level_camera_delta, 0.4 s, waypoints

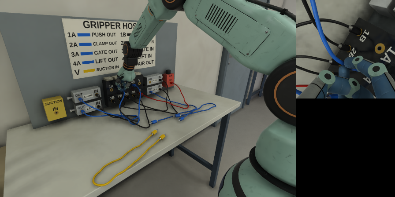R -145 282 844, -29 89 34, -56 -45 69, 13, tips 0 28 101, 8 1 146, -7 1 146. Base. Camera 413, 0 37 93, 100 1 0

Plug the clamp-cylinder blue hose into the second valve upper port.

R492495512500500500501t500500500i490507497m507509499 B500500500
